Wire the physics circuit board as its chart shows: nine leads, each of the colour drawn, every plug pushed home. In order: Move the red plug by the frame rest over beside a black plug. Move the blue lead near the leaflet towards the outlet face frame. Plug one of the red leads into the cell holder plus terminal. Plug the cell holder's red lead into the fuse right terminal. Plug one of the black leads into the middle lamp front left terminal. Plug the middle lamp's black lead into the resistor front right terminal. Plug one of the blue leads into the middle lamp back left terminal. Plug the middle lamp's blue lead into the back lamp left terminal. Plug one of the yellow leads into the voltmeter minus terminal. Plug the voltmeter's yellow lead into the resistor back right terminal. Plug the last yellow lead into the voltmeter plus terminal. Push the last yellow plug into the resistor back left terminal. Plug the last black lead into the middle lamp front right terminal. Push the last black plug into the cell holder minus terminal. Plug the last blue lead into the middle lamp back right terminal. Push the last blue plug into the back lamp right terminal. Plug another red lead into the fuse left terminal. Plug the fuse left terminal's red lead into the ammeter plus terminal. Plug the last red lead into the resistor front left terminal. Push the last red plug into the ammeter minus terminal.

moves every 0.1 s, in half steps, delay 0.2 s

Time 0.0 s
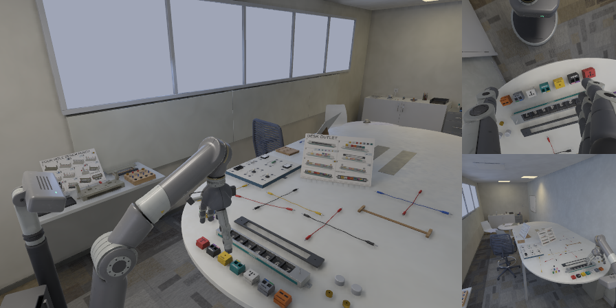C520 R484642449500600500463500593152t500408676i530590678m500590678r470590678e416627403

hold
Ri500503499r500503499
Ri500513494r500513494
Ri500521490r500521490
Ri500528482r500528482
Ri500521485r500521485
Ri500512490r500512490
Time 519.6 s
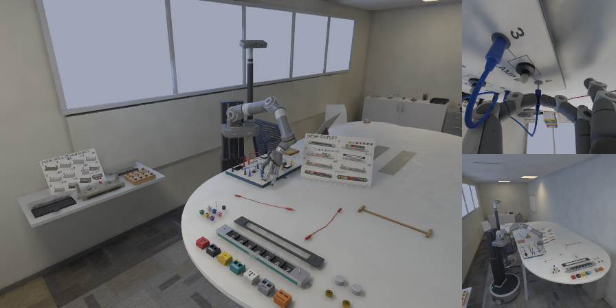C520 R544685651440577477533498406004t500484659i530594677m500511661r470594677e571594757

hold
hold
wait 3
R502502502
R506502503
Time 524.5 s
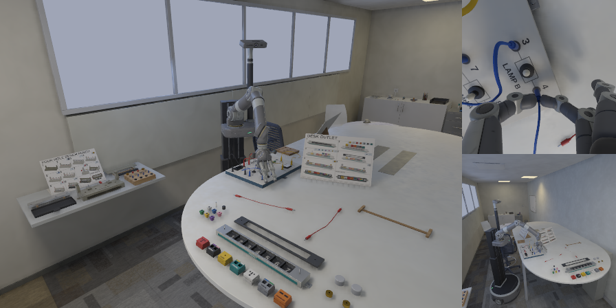C520 R544685650503600492533491406004t500484658i530604672m500512660r470607671e538573745

Rr500499500
Ri500498501r500500499
hold
Rr500497501
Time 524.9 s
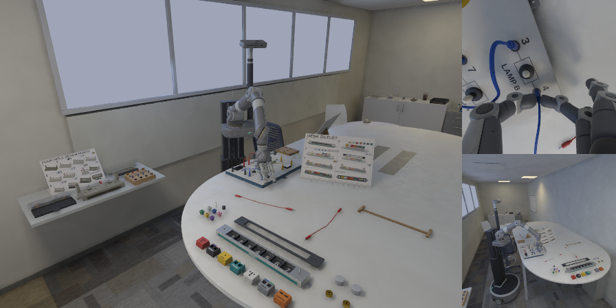C520 R544686650503600492533491406005t500484658i530597676m500512660r470602674e538574744

Ri500499500r500495502
R500510500t500507496i500507496m500489494r500502499
R500504500t500502498i500520488m500498498r500515491
R504500500t500494500i500522486m500508500r500522485
R508496503t500493501i500519487m500510501r500521485
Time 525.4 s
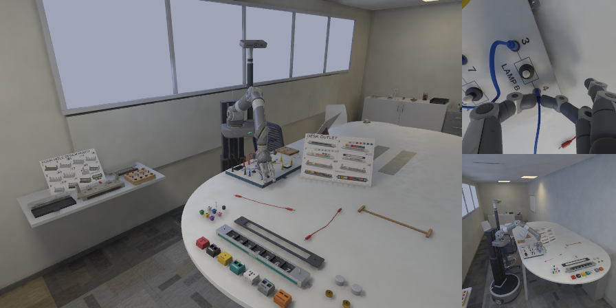C520 R544686650503600492533491406004t500484658i530596676m500512660r470599674e538574744

R518484506t500492501i500513490m500511501
R525474510t500496500m500505500
R525464510i500506496m500501500
R519454508
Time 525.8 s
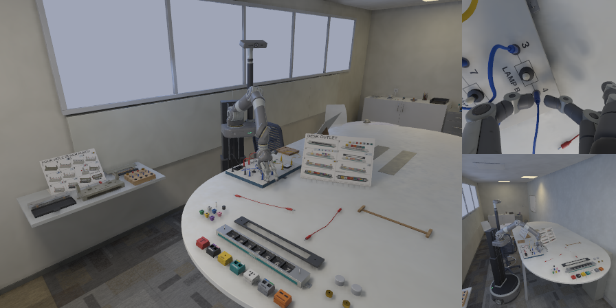C520 R546684651503600492533492406018t500478658i530619661m500520660r470623658e539573745

R514442505
R510432503
R506436503
R500440504
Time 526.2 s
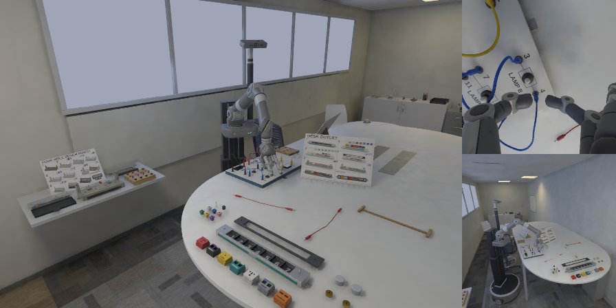C520 R551674653503600492533491406021t500477658i530625657m500521660r470625657e540567749

R492424521e499462532
R488404543
R485398561504500502500
R484402565508500503500
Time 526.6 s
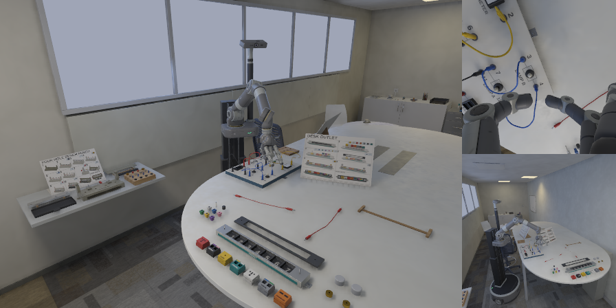C520 R551659655503600492533491406021t500477658i530625657m500521660r470625657e539560755

R485416557508500503500
R486430549
R489452535
R494472522
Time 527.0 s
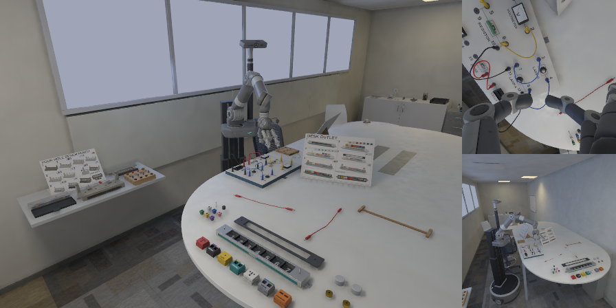C520 R548637668502600494533494406021t500477658i530625657m500521660r470625657e535547768

R499490508
hold
hold
R498500502502500500500
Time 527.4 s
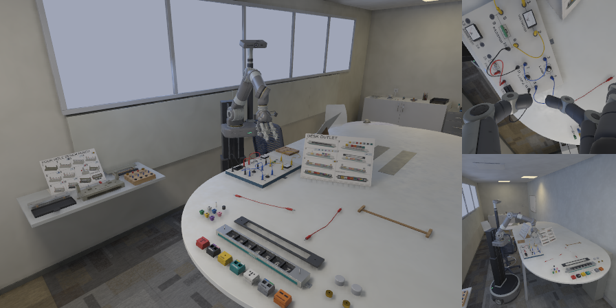C520 R546630673502600495533495406021t500477658i530625657m500521660r470625657e533543773

hold
hold
hold
B500500497
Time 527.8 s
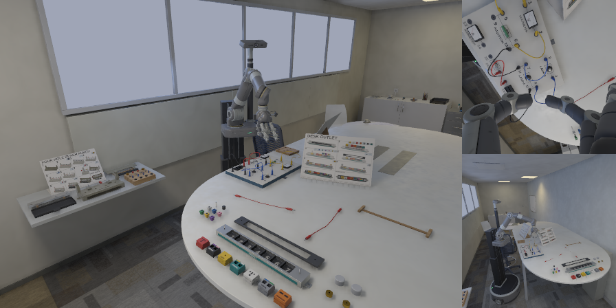C520 R546630674501600496533496406021t500477658i530625657m500521660r470625657e533543773

R498500500 B500500490
B500500481
B500500473
R496500498 B500500466
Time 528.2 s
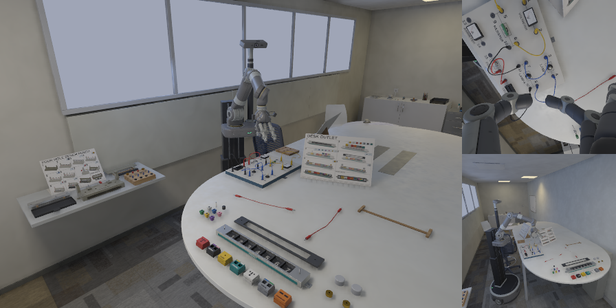C520 R543630673501600496531496405021t500477658i530625657m500521660r470625657e533543772

R498500500500502500500 B500500460
R498500500 B500500453
B500500447
B500500441
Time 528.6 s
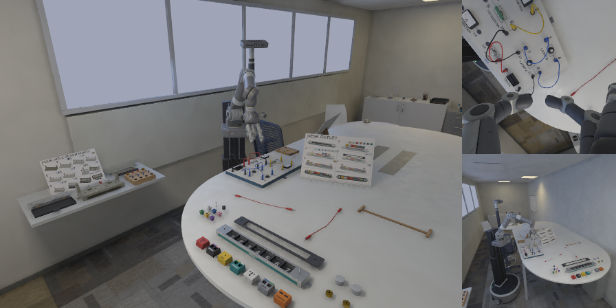C520 R524630669501600496520496402021t500477658i530625657m500521660r470625657e526543770

B500500436
B500500432
B500500429
B500500425
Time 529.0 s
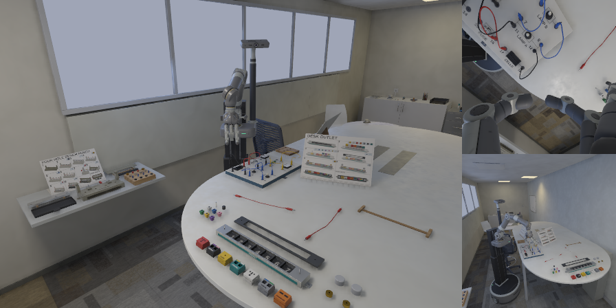C520 R492630668500600496501496400021t500477658i530625657m500521660r470625657e513543766

R498500502 B500500422
B500500421
B500500420
R500498500 B500500419
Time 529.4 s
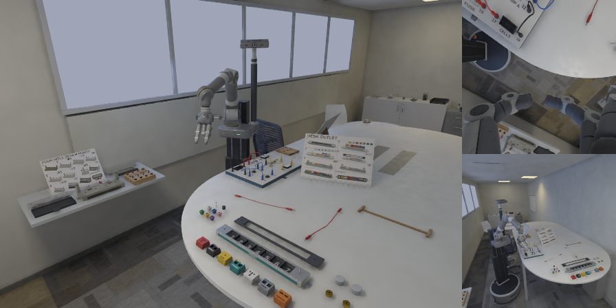C520 R452630675499600496477496403021t500477658i530625657m500521660r470625657e497543766

B500500419
B500500421
B500500423
B500500425
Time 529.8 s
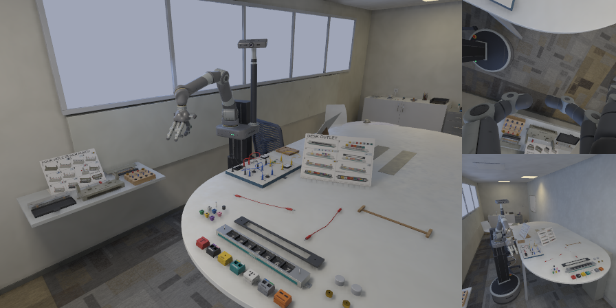C520 R413630693498600496454496411021t500477658i530625657m500521660r470625657e479543769

B500500428
B500500432
B500500436
R502500500 B500500442
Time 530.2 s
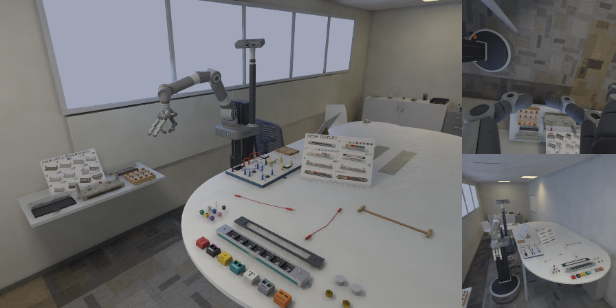C520 R382630717497600497435496424021t500477658i530625657m500521660r470625657e464543777

B500500448
R502500498 B500500454
B500500460
B500500467
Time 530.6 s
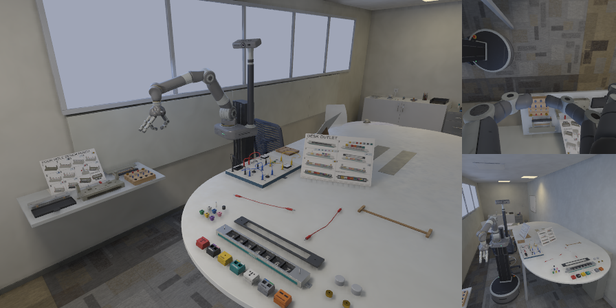C520 R363630740497600497422496437021t500477658i530625657m500521660r470625657e453543785

B500500474
R502500498 B500500482
R502500496 B500500490
B501500497
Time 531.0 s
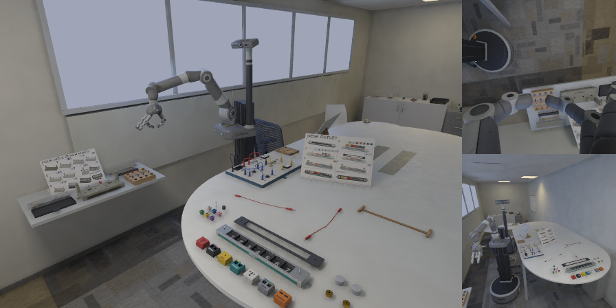C520 R355630753496600498417496444021t500477658i530625657m500521660r470625657e448543790

B505500503
B511500508
B518500512
B525500516
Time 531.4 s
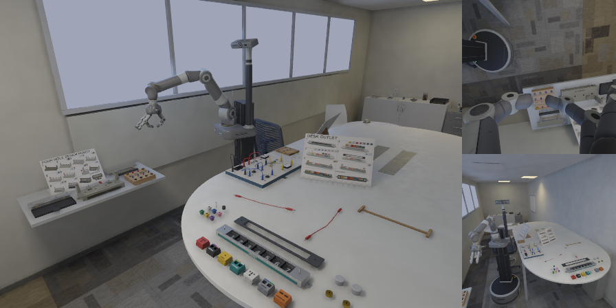C520 R354630753496600498416496445021t500477658i530625657m500521660r470625657e447543791

B532501520
R498500498500498500500 B538501524
B544501526
B549501530
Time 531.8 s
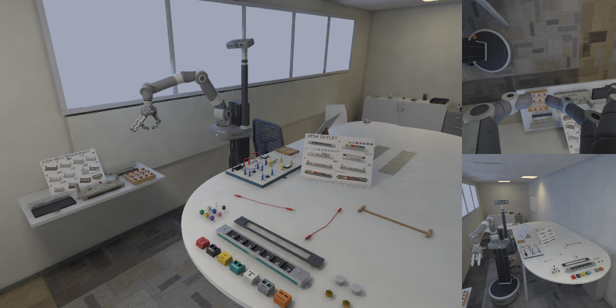C520 R347630740496600497420496440021t500477658i530625657m500521660r470625657e440543783

B554502534
B558502536
B562502537
B565502539
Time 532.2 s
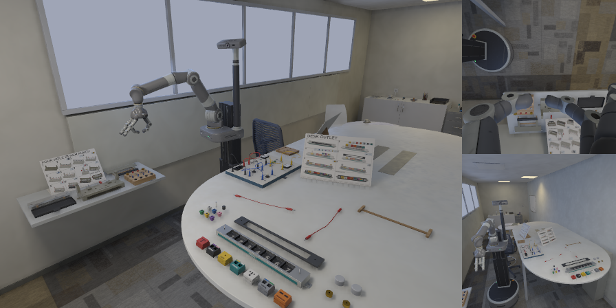C520 R337630714497600497427495432021t500477658i530625657m500521660r470625657e426543768

R500500498 B567503541
R502500498 B569503543
B570503542
B570503542
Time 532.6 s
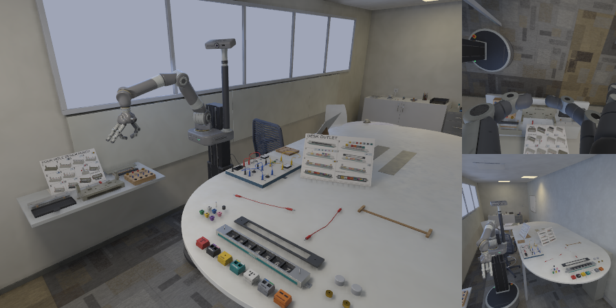C520 R328630680497600497436496424021t500477658i530625657m500521660r470625657e409543745

B569503542
B569503541
B567503540
R500500500 B564503539
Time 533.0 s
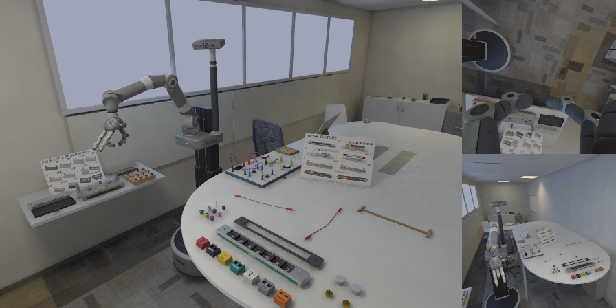C520 R323630643498600496446496416021t500477658i530625657m500521660r470625657e395543718

B560502536
B557502533
B552502532
B547502529
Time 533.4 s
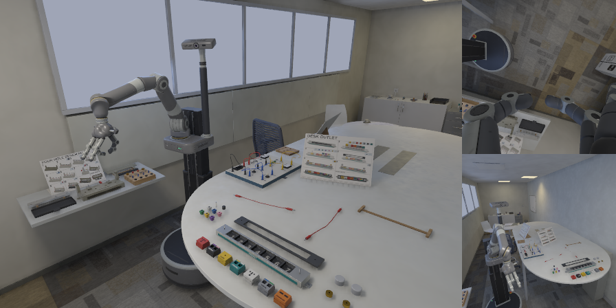C520 R323630610498600496457496410021t500477658i530625657m500521660r470625657e385543692

B542502525
B537501521
B530501516
R496500504 B523501514
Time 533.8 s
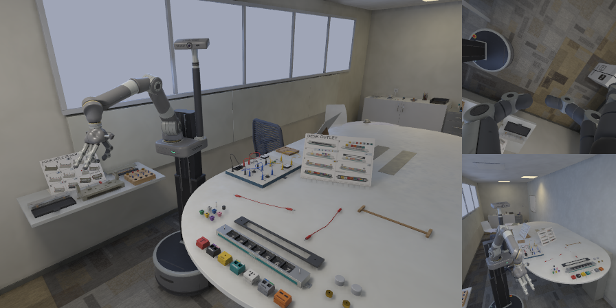C520 R326630585498600496465496406021t500477658i530625657m500521660r470625657e380543672

R500498504 B517501510
B510501506
B504501504
B504501511
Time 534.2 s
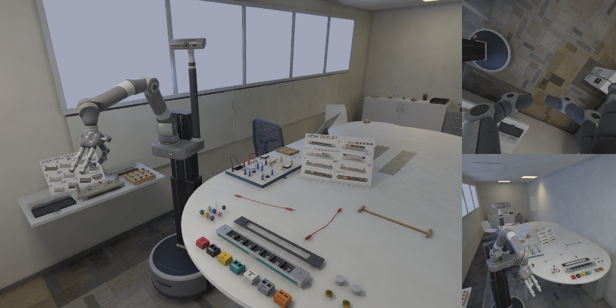C520 R327630575498600496469496405021t500477658i530625657m500521660r470625657e378543661

B509501524
R504502496 B516501537
B522502546
R502502496 B527502554
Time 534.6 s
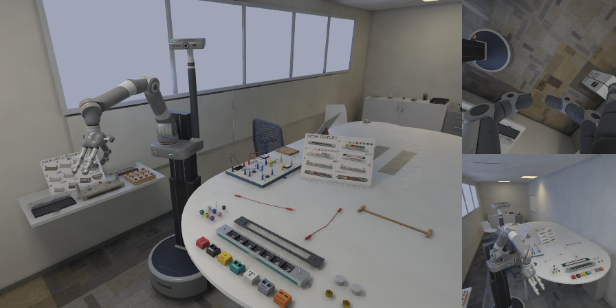C520 R334630569499600495474495404021t500477658i530625657m500521660r470625657e379543658

B530502559
R500498500 B533502564
B534502568
B533502568
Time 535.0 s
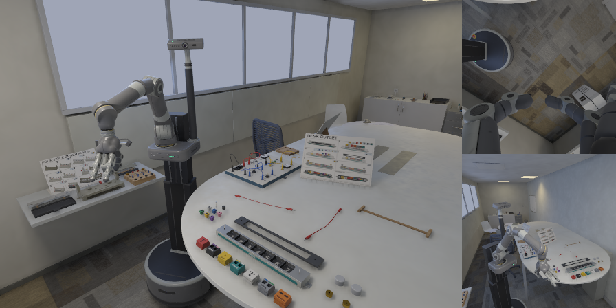C520 R361630548500600496492495400021t500477658i530625657m500521660r470625657e388543646

B531502566
B529502560
B525502552
B520501541
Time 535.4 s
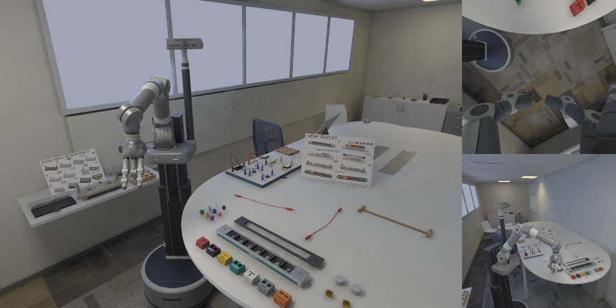C520 R392630533500600496511496401021t500477658i530625657m500521660r470625657e401543633

B514501529
R496498504 B508501517
R494498501
hold
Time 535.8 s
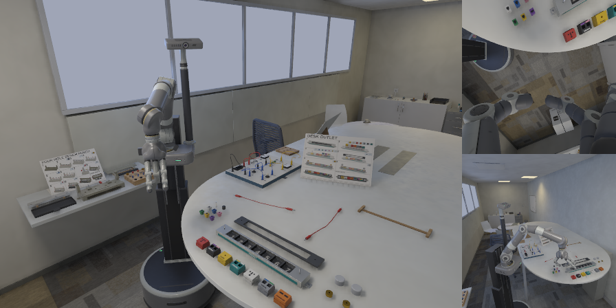C520 R415630526501600496525496403021t500477658i530625657m500521660r470625657e411543627

hold
hold
hold
hold
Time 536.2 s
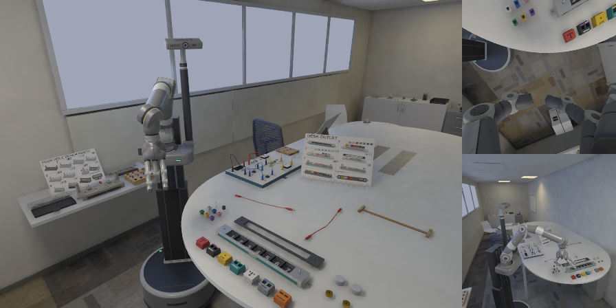C520 R415630526501600496525496403021t500477658i530625657m500521660r470625657e411543626

hold
hold
B500500500
B502500503
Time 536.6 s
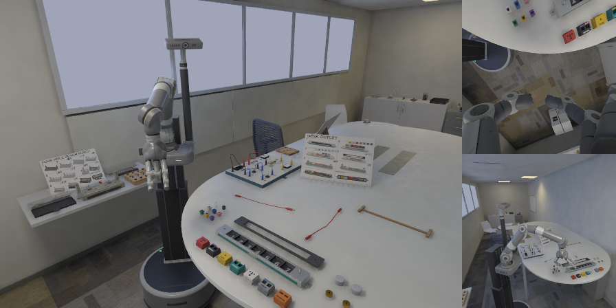C520 R416630526501600496526496403021t500477658i530625657m500521660r470625657e411543626

B505500510
B508500517
B512500525
R502500500 B516500532
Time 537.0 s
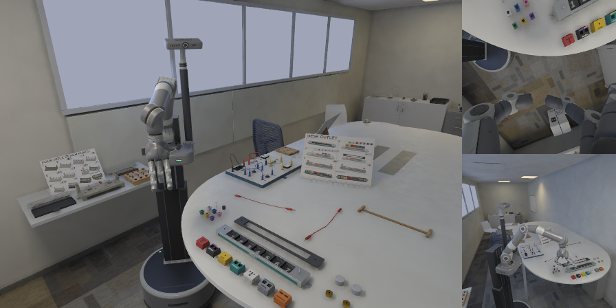C520 R420630526501600496528495404021t500477658i530625657m500521660r470625657e413543626

B520501538
R502500500 B523501545
R504500500 B525501551
B527501557
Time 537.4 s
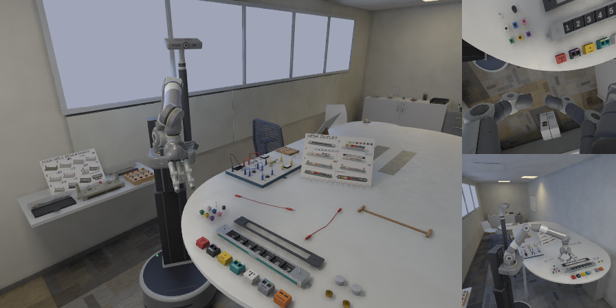C520 R442630523502600496540495408021t500477658i530625657m500521660r470625657e421543622

B530501562
B532502567
R502502498 B534502572
B535502575
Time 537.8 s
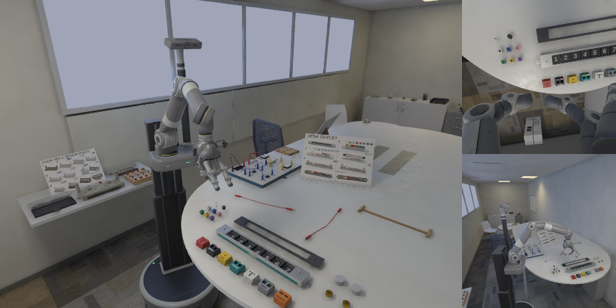C520 R476630525502600496556495417021t500477658i530625657m500521660r470625657e436543618

B536502577
B536502578
B536503579
B535503579
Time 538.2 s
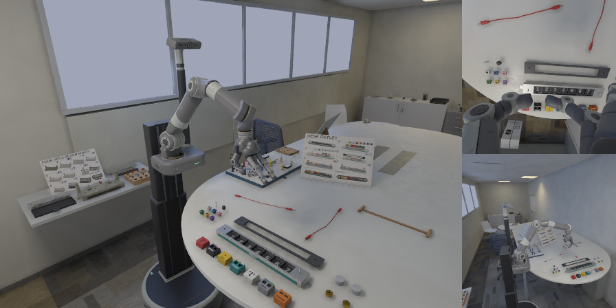C520 R518630535503600497574496433021t500477658i530625657m500521660r470625657e456543616

B535503575
B534502572
B532502569
B530502566
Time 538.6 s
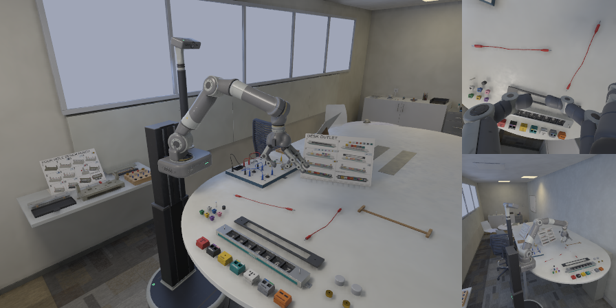C520 R556630557504600498588496453021t500477658i530625657m500521660r470625657e476543620

B527502560
B525502554
B522502547
B519501540
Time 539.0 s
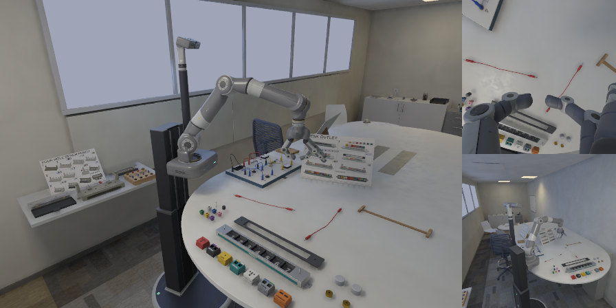C520 R582630581504600499596496472021t500477658i530625657m500521660r470625657e492543627

R498498498 B515501533
B512501526
B508501519
R498500498 B504501511
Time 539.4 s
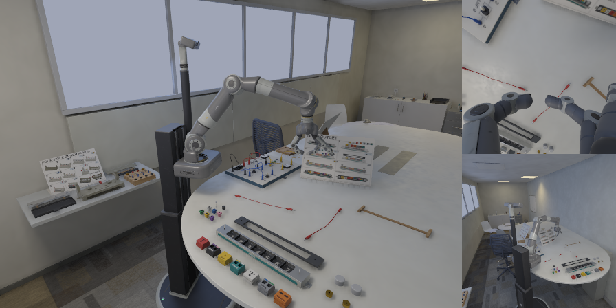C520 R596630597504600499599496484021t500477658i530625657m500521660r470625657e502543633

R496500496
hold
hold
hold
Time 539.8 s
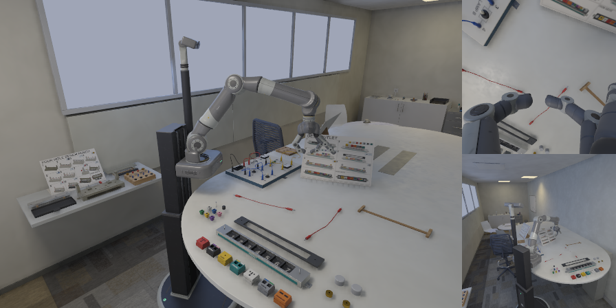C520 R598630600504600499599496486021t500477658i530625657m500521660r470625657e504543634

hold
hold
hold
hold
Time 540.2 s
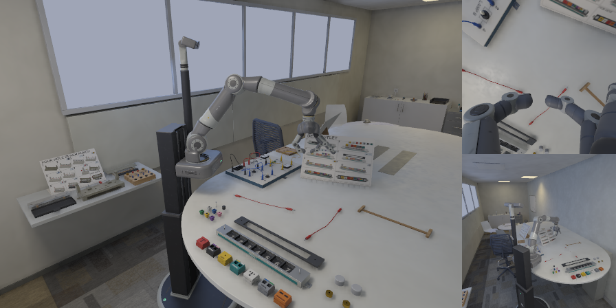C520 R598630600504600499599496486021t500477658i530625657m500521660r470625657e504543634

B500500500
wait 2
R503484494
R509476485502502498500
R523506466507508493500
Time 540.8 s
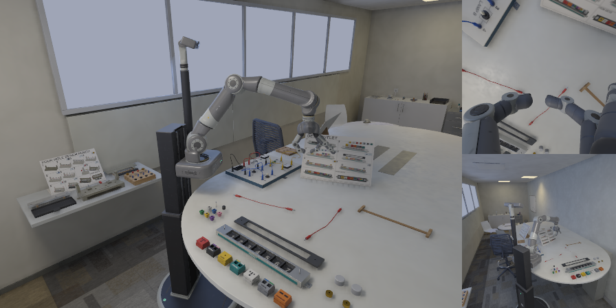C520 R598629600504600499599496487021t500477658i530625657m500521660r470625657e504543635

R535546447511514485500
R537564441518518481500
R535564443522522480500
R531562449522524476500
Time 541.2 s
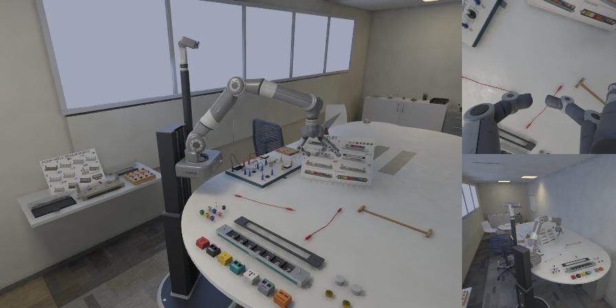C520 R604633592512599505597490479021t500477658i530625657m500521660r470625657e507545630

R529560450524524476500
R526558452526524476500
R528558452528524476500
R528558452530524479500
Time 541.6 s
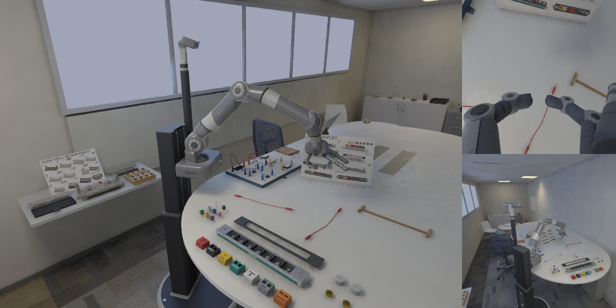C520 R611647581529594519589481459021t500477658i530625657m500521660r470625657e512550619

R526560452530522479500
R529562450530522479500
R531562449530520481500
R533566449530518483500e522574428
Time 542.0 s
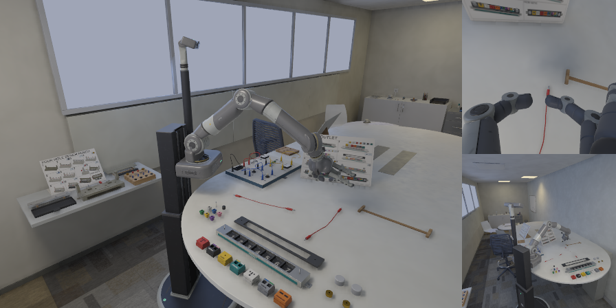C520 R618660571546582532578479441021t500477658i530625657m500521660r470625657e515558605

R533572449527516484500
R528572456521512488500
R521566464515508491500
R512548481509506495500
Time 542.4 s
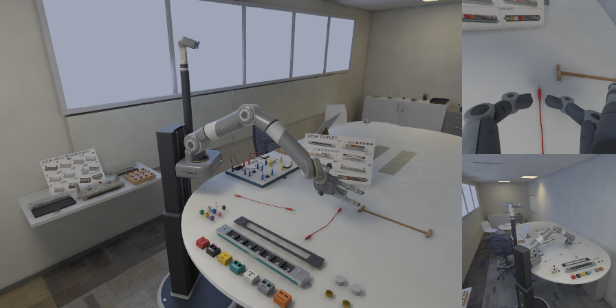C520 R626674560559569542568486428021t500477658i530625657m500521660r470625657e520574589

R505532494
R500516500
R498506502
hold
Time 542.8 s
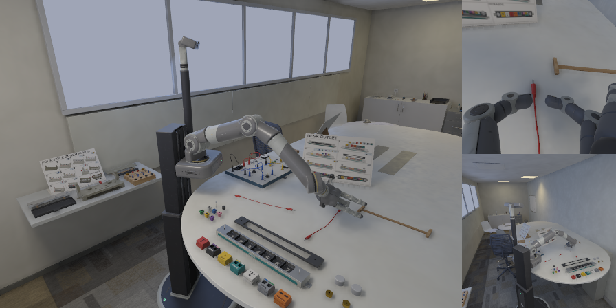C520 R628683557562565544565488425021t500477658i530625657m500521660r470625657e522586582

hold
hold
R507508509500496500500
R517516516500492500500
R522522520500488500500
